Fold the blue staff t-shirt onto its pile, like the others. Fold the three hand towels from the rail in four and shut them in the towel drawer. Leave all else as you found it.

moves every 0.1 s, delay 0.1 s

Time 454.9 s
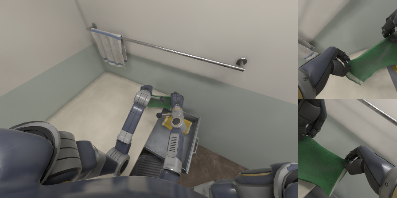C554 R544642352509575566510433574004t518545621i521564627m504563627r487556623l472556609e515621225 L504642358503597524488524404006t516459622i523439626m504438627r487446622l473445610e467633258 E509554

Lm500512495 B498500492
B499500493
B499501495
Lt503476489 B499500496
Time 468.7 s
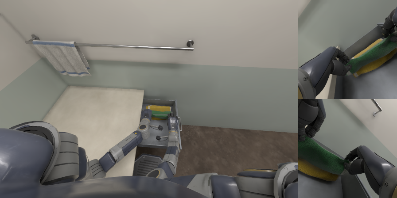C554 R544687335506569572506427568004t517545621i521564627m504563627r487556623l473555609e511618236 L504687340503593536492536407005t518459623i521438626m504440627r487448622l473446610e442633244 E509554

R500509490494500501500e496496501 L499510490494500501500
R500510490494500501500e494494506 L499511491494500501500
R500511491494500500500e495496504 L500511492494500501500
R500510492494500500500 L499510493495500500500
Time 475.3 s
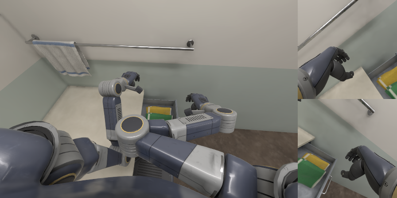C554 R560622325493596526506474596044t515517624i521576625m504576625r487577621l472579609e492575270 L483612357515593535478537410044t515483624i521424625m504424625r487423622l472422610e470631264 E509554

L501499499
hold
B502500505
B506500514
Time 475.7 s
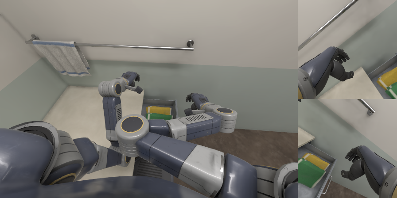C554 R560622326493596526506474596044t515517624i521576625m504576625r487577621l472579609e492575270 L484612357516592535478537410044t515483624i521424625m504424625r487423622l472422610e470631264 E509554

B511500525
B515500535
B519500544
B522500552
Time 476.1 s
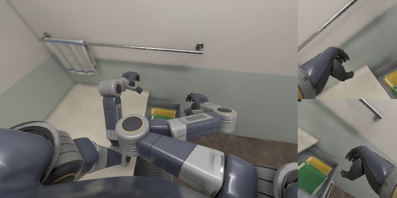C554 R560622326493596526506474596044t515517624i521576625m504576625r487577621l472579609e492575271 L484612357515593535478537410044t515483624i521424625m504424625r487423622l472422610e470631265 E509554

B525500559
B528501565
B530501570
B531501574
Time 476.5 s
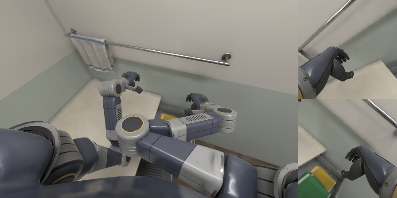C554 R560622326493596526506474596044t515517624i521576625m504576625r487577621l472579609e492575271 L483612357515592535478537410044t515483624i521424625m504424625r487423622l472422610e470631264 E509554

B532501577
B533502578
B533502578
B532501576
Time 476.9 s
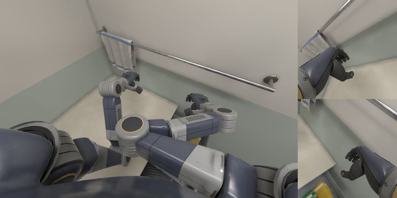C554 R560622326493596526506474596044t515517624i521576625m504576625r487577621l472579609e492575270 L483612357515593535478537410044t515483624i521424625m504424625r487423622l472422610e470631264 E509554

B531501573
B529501568
B527501563
B524500557
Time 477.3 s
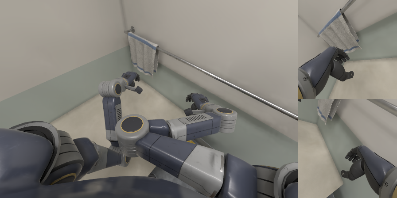C554 R560622325493596526506474597044t515517624i521576625m504576625r487577621l472579609e492575270 L483612357516593535478537410044t515483624i521424625m504424625r487423622l472422610e470631264 E509554

B521500549
B517500540
B513500531
B509500521
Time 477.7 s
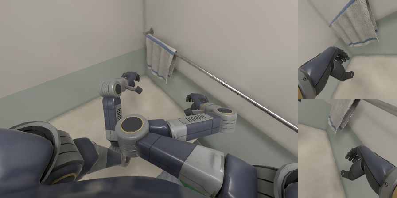C554 R560622325493596526506475597044t515517624i521576625m504576625r487577621l472579609e492575269 L484612356516593535478537410044t515483624i521424625m504424625r487423622l472422610e470631263 E509554

B504500511
hold
hold
hold
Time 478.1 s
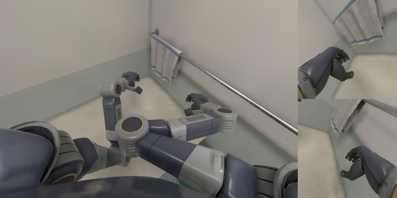C554 R560622325493596526506474596044t515517624i521576625m504576625r487577621l472579609e492575270 L484612357516592535478538410044t515483624i521424625m504424625r487423622l472422610e470631264 E509554

hold
hold
hold
hold
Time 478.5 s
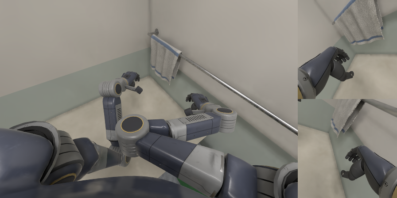C554 R560622326493596526506474596044t515517624i521576625m504576625r487577621l472579609e492575270 L484612357516593535478537410044t515483624i521424625m504424625r487423622l472422610e470631264 E509554

hold
hold
Re501517493
Re503533486
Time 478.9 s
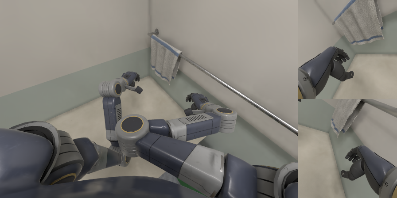C554 R560622326493596526506474596044t515517624i521576625m504576625r487577621l472579609e492578269 L484612357516592535478537410044t515483624i521424625m504424625r487423622l472422610e470631264 E509554

Re506538484
Re509538483
Re512537483
Re514536483
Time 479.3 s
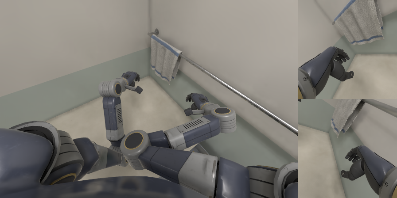C554 R560622326493596526506474597044t515517624i521576625m504576625r487577621l472579609e496595261 L484612357516592535478537410044t515483624i521424625m504424625r487423622l472422610e470631264 E509554

Re517535483
Re519533483
Re521531483
Re524530483
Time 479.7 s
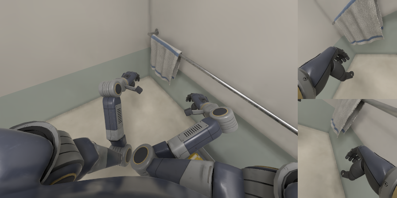C554 R560622326493596526506474597044t515517624i521576625m504576625r487577621l472579609e504610253 L484612357516593535478537410044t515483624i521424625m504424625r487423622l472422610e470631264 E509554

Re526529484
R500499499e525525486 L500499499
R498496500e517516491 L500497500501501500500
R494493502501501500500e507506494 L500494501501502500500
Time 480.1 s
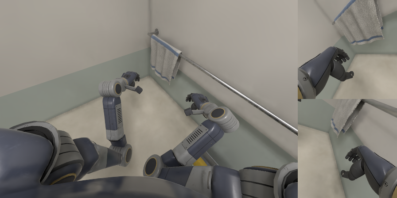C554 R560622326493596526506474596044t515517624i521576625m504576625r487577621l472579609e514620247 L483612357516592535478538410044t515483624i521424625m504424625r487423622l472422610e470631264 E509554

R489487504502502500500 L499490503502503499500
R483480505503502499500 L499486505503505499500
R477474508504502499500 L499482508504507498500
R473470510504503499500 L499478509504508498500
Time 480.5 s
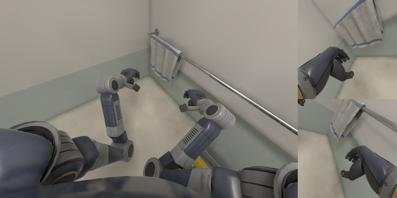C554 R553614329495595530508470595044t515517624i521576625m504576625r487577621l472579609e511617246 L484606360520590537472542414044t515483624i521424625m504424625r487423622l472422610e473629270 E509554

R473469510504504499500 L499477509505509498500
R475470510504503499500 L500478510505509498500
R476470510505503499500e482482500 L500478510505508498500
R477472510505504499500 L501479510505508498500
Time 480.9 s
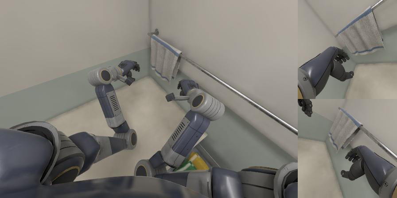C554 R541600334498593536513464593044t515517624i521576625m504576625r487577621l472579609e503610246 L484596365528587541462549421044t515483624i521424625m504424625r487423622l472422610e476624281 E509554

R479474509504503499500 L501480510505509498500
R481475509504503499500 L501481510505509498500
R483477509504504499500 L501482510505509498500
R485479509505503499500 L502483510505509498500
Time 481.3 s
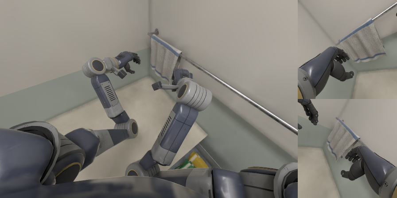C554 R533589339502591542518459589044t515517624i521576625m504576625r487577621l472579609e498604246 L484588370536583542453556431044t515483624i521424625m504424625r487423622l472422610e476619291 E509554

R488481509505503499500 L502485511505508498500
R491483508505504498500 L503486511505508498500
R492486508506506497500 L503487510505507497500
R492487508506507496500e499500495 L503488511505505495500
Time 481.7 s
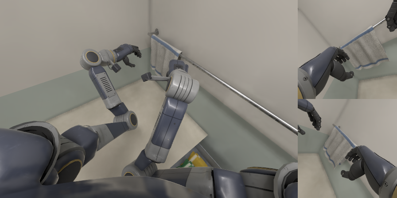C554 R528581344508587548522451584044t515517624i521576625m504576625r487577621l472579609e497603245 L485581375544578544447562442044t515483624i521424625m504424625r487423622l472422610e476614298 E509554

R493487507507508495500 L503488511505505495500
R493488507507508495500 L503488511505505495500
R494488508507508494500 L504488511505504495500e503490509
R495488508507508494500 L505488512505504496500
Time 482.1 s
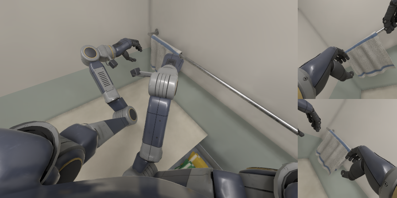C554 R525575348521581555527441576044t515517624i521576625m504576625r487577621l472579609e497604244 L487576381554571545449570450044t515483624i521424625m504424625r487423622l472422610e476610302 E509554

R495489508508508495500 L506489512505505496500
R495489507508508495500 L506489512505505495500
R496490507507508494500 L505490512505504495500
R497490508507508494500 L505490512505504495500
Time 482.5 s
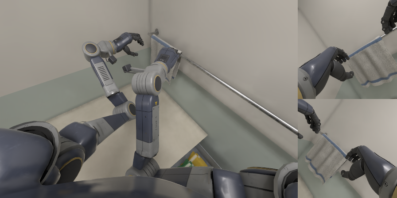C554 R523570352535572560531430565044t515517624i521576625m504576625r487577621l472579609e499606246 L489571387562564546450577460044t515483624i521424625m504424625r487423622l472422610e476606305 E509554

R498491508508508495500 L506491513504505495500
R499492507508508495500 L507491513504505495500
R500493507507508495500 L507492513505504496500
R501494508507508495500 L507492513505504496500
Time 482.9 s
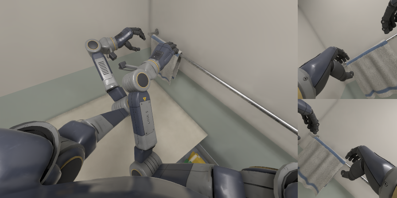C554 R523566356548561563532421552044t515517624i521576625m504576625r487577621l472579609e502608251 L492568394569556545454583469044t515483624i521424625m504424625r487423622l472422610e475601309 E509554

R502495507507508494500 L508493513505505495500
R503495507507508494500 L508494513505505495500
R505496507507508495500 L508494513505504496500
R507498507507508495500 L509495513504504496500
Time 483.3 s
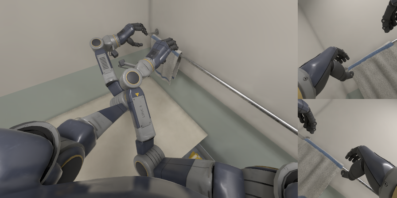C554 R524564360561550562531413539044t515517624i521576625m504576625r487577621l472579609e505609257 L495565400576548544458588478044t515483624i521424625m504424625r487423622l472422610e473596313 E509554

R507499505506507496500 L508497511504504496500
R506499504505505497500 L506498508503503497500
R504499502503503498500 L504498504502501498500
R503500500501502499500 L503498501
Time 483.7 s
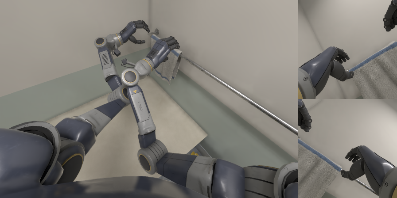C554 R526564362568542560529409530044t515517624i521576625m504576625r487577621l472579609e508610260 L498564404580542542461591484044t515483624i521424625m504424625r487423622l472422610e472592315 E509554

hold
L501499499500501500500
hold
R501499499
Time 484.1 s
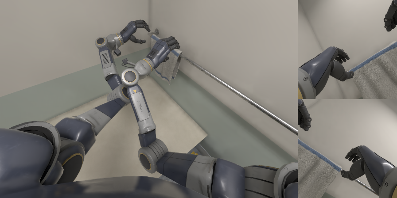C554 R527564362569541559529409530044t515517624i521576625m504576625r487577621l472579609e508610261 L498564405581541542461591484044t515483624i521424625m504424625r487423622l472422610e471592316 E509554

hold
hold
R502499498 L502499497
R502499497e498499499
Re498499499 L502499498
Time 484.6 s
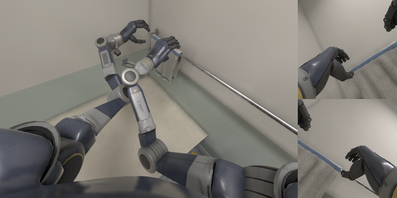C554 R527564362569542559529409530044t515517624i521576625m504576625r487577621l472579609e507609261 L498564405581542541461591484044t515483624i521424625m504424625r487423622l472422610e472592316 E509554

hold
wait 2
R502500500 L502500499
R503501502 L503500500
R505502504 L506501502
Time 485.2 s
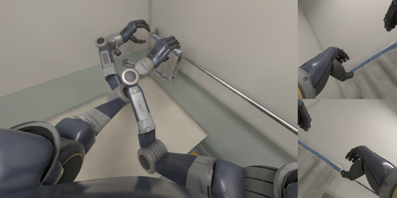C554 R527564362569542559529409530044t515517624i521576625m504576625r487577621l472579609e507609261 L499564405581542542461591484044t515483624i521424625m504424625r487423622l472422610e472592316 E509554

R506503505 L508503504
R508504507 L509504505
R509505509 L510504506
R510505509 L511504506
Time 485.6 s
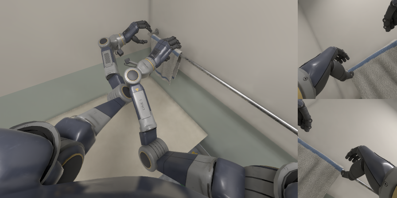C554 R530565366569542559529409530044t515517624i521576625m504576625r487577621l472579609e509609263 L502565408581542541461591484044t515483624i521424625m504424625r487423622l472422610e472590317 E509554

R510505508 L511505505
R510505507 L511505505
R510505507 L512505505
R510505507 L512504504
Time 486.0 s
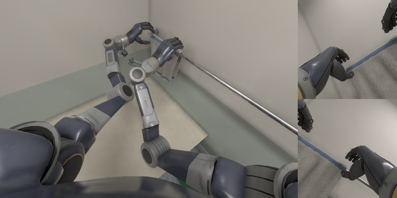C554 R534568370569542559529409530044t515517624i521576625m504576625r487577621l472579609e511610265 L506568411581542541461591484044t515483624i521424625m504424625r487423622l472422610e472589317 E509554

R510505506e502499504 L512504504
R510505505 L511504503
R508504504 L509504502
R506502503 L507502501
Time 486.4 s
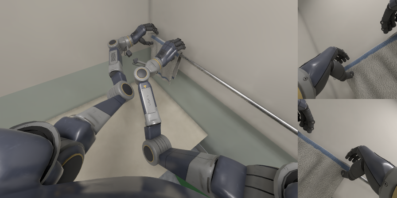C554 R538571373569542559529409530044t515517624i521576625m504576625r487577621l472579609e512610266 L511570413581542541461591484044t515483624i521424625m504424625r487423622l472422610e472587318 E509554

R504501501 L504501500
L502500498
L501499498
hold
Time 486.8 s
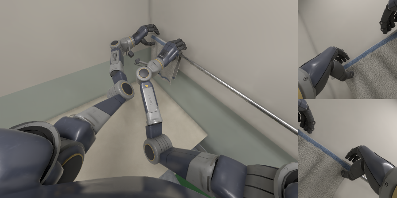C554 R539571374569542559529409530044t515517624i521576625m504576625r487577621l472579609e512611267 L512571414581542542461591484044t515483624i521424625m504424625r487423622l472422610e473587318 E509554

R501499499t500503500i500497500m500497500r500497500l500497500 Lt500497500i500503500m500503500r500503500l500503500
Rt500505500i500498500m500499500r500494500l500494500 Lt500495500i500502500m500501500r500506500l500505500
Rt500503500i500498500m500498500r500498500l500498500 Lt500497500i500502500m500502500r500502500l500501500
Rt500504500i500497500r500495500l500495500 Lt500496500i500502500r500504500l500504500
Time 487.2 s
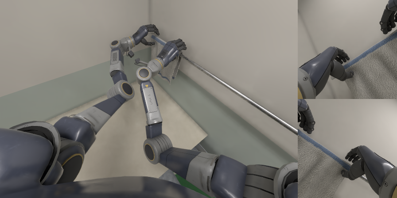C554 R539571374569542559529409530039t515520624i521574625m504575625r487572621l472575609e512610267 L512571414581542542461591484039t515479624i521426625m504425625r487427622l472425610e472587318 E509554

Rt500502500i500497500m500497500r500499500l500498500 Li500503500m500503500r500502500l500502500
Rt500502500m500499500r500496500l500496500 Li500501500m500501500r500504500l500504500
Rt501508498i500496499m500497499r500497500l500496500 Lt501493499i500504500m500502500r500503500l500503500
Rt500502500i500499500m500499500r500497500 Lt500499500i500501500m500501500
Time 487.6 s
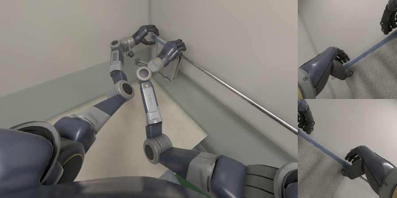C554 R539571374569542559529409530034t515523624i521571625m504572625r487569621l472571609e512610267 L512571414581542542461591484034t515477624i521428625m504428625r487431622l472428610e472587318 E509554

Rt500505500i500497500m500498500r500498500 Lt500494499i500503500m500502500r500502500l500503500
Rt499497501i500501501m500501501 Lt500501500i500500501m500499500r500502500
Rt500503500i500498500m500499500r500498500l500498500 Lt500496500i500503500m500501500r500502500
Rt500500501m500497500r500501500l500501500 Lt500501501i500502500m500503500r500499500l500499500
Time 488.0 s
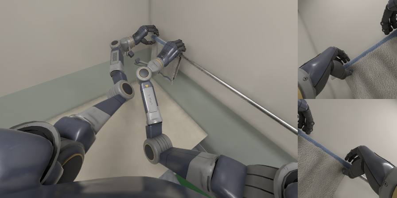C554 R539571374569542559529409530030t515526624i521569626m504571625r487567621l472569609e512610267 L512571414581542542461591484029t515473624i521430626m504428625r487433622l472432610e473587318 E509554

Rt500504499i500497499m500499499r500498500l500498500 Lt500498500i500503499m500501500r500502500l500502500
Rt500509498i500495499m500497499r500497500l500497500 Lt500502500i500501500m500503500r500499500l500499500
Rt500502500i500497500m500496500r500498500l500499500 Lt500498500i500503500m500504500r500502500l501502500
Lm500505500
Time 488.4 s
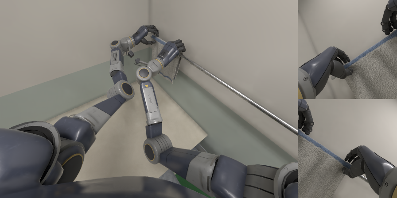C554 R539571374569542559529409530022t515529624i521565625m504568624r487564621l472566610e512610267 L512571414581542542461591484026t515473624i521433625m504431625r487434622l472432610e473587318 E509554

Ri500502501m500501501r500499500l501499500 Lt500496500m500499500r500504500l500504500
Rt500506499i500498500m500501500r500497500l501496500 Lt500491498i500504499m500501500r500504500l500504500
Rt501512497i500495499m500498499 Lt501486496i500507498m500503499r500504500l500504500
Rt501514496i500493498 Lt501489497i500505499m500503499
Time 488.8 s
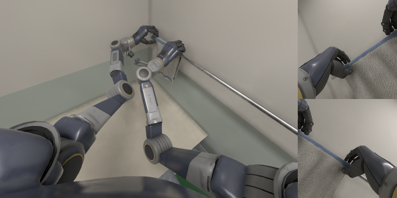C554 R539571374569542559529409530021t515529624i521564625m504567625r487562621l473564610e512610267 L512571414581542541461591484019t515469624i521437625m504434625r487438622l472436610e473587318 E509554

Rt501514496m500497499r500499500 Lt501489497i500505499m500502499
Rt501513496i500495498r500499500l500499500 Lt500488496i499506498
Ri500495499 Lt500487496i499507498m500502500r500501500
R504499499
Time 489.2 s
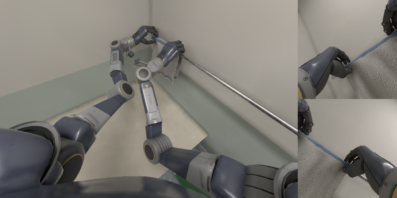C554 R538571374569542559529409530015t516533623i521561624m504564624r487561622l473563609e513610267 L512571414581542542461591484016t516467624i521438625m504436624r487439622l473438610e473587318 E509554

hold
Rt500511497m500498500 Lr500502499l500501500
Rr500499500
Rt500511497
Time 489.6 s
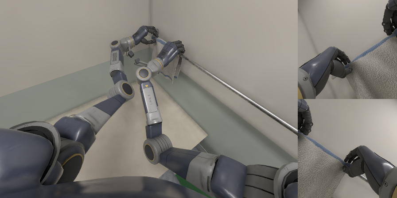C554 R539571374569542559529409530013t516534623i521561625m504564624r487561621l473562609e513610267 L512571414581542542461591484014t516467623i520438625m504437624r487440622l473438610e473587318 E509554

Ri500495499l500499500
Rt500512497m500498500r500499500
hold
Rt500513496i499494498m500498499r500499500l500499500 Lt500487496i500506498m500502499
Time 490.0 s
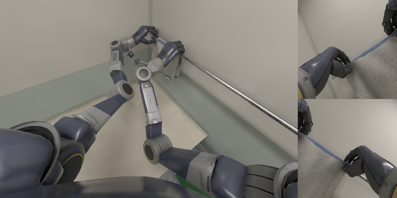C554 R538571374569542559529409530012t516534624i521560625m504563625r487559622l473561609e513610267 L512571414581542542461591484014t516467623i520438625m504437624r487440621l473439610e473587318 E509554

R504499499t501519494i499491497m501496499r500498500l500498500 L502498498t501482494i500509497m500503499
R503499499t501519493 L501498498t501481494i500510497
R503499498i500491497 L502498498m500503499l500501500
R503498498t501517494i500491497m500496499r500499500 L502498498r500501500
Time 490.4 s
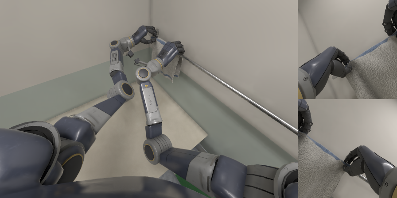C554 R538571374569542559529409530006t517539623i521559625m505561624r487558622l473559609e513610267 L512571414581541542462591484003t517459622i521442624m504440624r487441621l473439610e473587318 E509554

R503499498l500499500 L502499498t501488495i500508497m500502499r500502500l500502500
R502499497i499490497 L501499497i500509497
R501498497t500515494m500497499r500499500l500499500 L500499497m500502500
R500498497t500515494i499489496l500499500 L499499497
